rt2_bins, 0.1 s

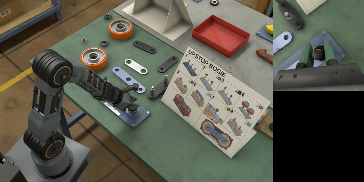R 447 -162 86, 50 -50 -71, -71 -70 0, 27. Base. Camera -301 -586 1229, 55 30 -78, 48 -88 0

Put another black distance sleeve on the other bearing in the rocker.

0 128 128 126 128 128 128 212 128 128 128
